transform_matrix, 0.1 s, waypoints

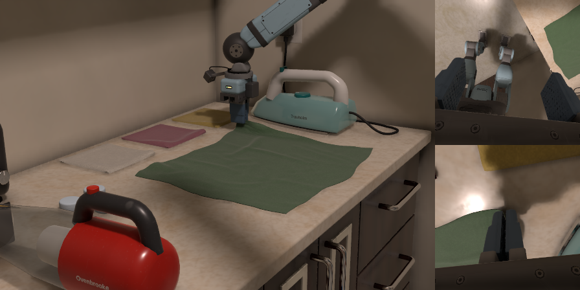R 481 -818 33, 0 0 -100, -69 -72 0, 2. L 585 -85 488, 0 0 -100, 0 -100 0, 94. Camera 830 697 440, -18 -94 -29, -98 20 -2
right matrix: 0.723 -0.691 -0.002 0.481 -0.691 -0.723 -0.003 -0.818 0.001 0.003 -1.000 0.033; gripper: 0.002
left matrix: 1.000 0.000 -0.001 0.585 0.000 -1.000 0.001 -0.085 -0.001 -0.001 -1.000 0.488; gripper: 0.094

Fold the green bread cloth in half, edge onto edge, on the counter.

right matrix: 0.722 -0.692 0.001 0.500 -0.692 -0.722 0.000 -0.797 0.001 -0.001 -1.000 0.097; gripper: 0.003
left matrix: 1.000 0.000 0.000 0.584 0.000 -1.000 0.000 -0.084 0.000 0.000 -1.000 0.488
